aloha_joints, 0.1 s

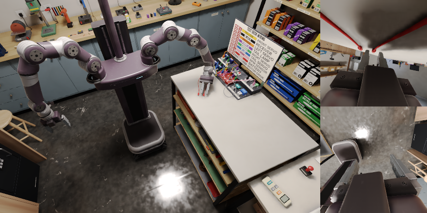R joints 60 27 30 101 0 22 -60, 238 -498 121, 0 0 -100, 0 -100 0, 94. L joints 79 61 43 51 -129 -68 -154, 287 505 25, 64 -49 -59, 60 80 -1, 27. Torso joints 778. Base. Camera 1015 -60 978, -61 17 -78, 37 93 -8
[1.377, 1.057, 0.755, 0.883, -2.243, -1.179, -2.690, 0.28, 1.051, 0.465, 0.522, 1.765, 0.000, 0.391, -1.051, 1.00, 0.778, 0.000, 0.000, 0.000]

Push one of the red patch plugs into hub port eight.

[1.378, 1.074, 0.753, 0.873, -2.241, -1.174, -2.696, 0.28, 1.051, 0.465, 0.522, 1.765, 0.000, 0.391, -1.051, 1.00, 0.778, 0.000, 0.000, 0.000]
